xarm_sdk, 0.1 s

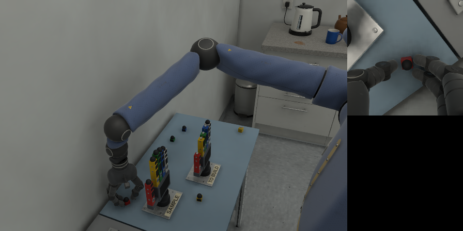R 786 203 29, 1 0 -100, 63 77 0, 28, tips 0 -25 177, 15 25 178, -15 25 178. Base. Camera 176 768 941, 45 -70 -55, -85 -52 -4
arm.set_servo_cartesian([786.3, 203.4, 28.6, 180.0, 0.4, 140.6])
arm.set_gripper_position(154)
arm.move_thumb(0.0, -25.3, 176.7)
arm.move_index(15.2, 24.8, 178.2)
arm.move_middle(-15.2, 24.9, 178.3)
base.move(0.0, 0.0, 0.0)

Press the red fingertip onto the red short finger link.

arm.set_servo_cartesian([786.8, 203.6, 22.0, 179.9, 0.5, 140.7])
arm.set_gripper_position(107)
arm.move_thumb(0.0, -20.3, 176.7)
arm.move_index(15.2, 19.8, 178.2)
arm.move_middle(-15.2, 19.8, 178.3)
